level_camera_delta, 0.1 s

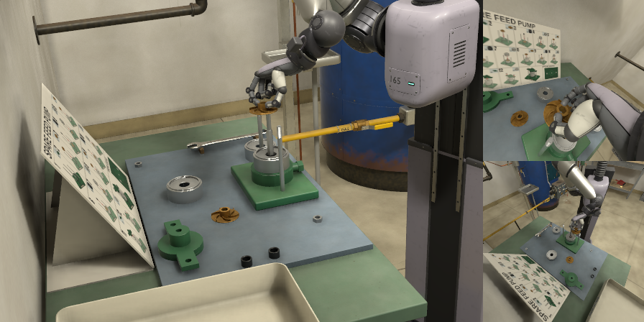R 6 442 1235, -32 88 -35, -74 0 67, 9, tips 15 24 91, 16 52 92, 5 38 52, -8 36 47. Base. Camera 658, -3 41 91, 100 8 0

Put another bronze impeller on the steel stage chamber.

R510497545500496500491t500508496i501491496m500500500r500500500 B500500500
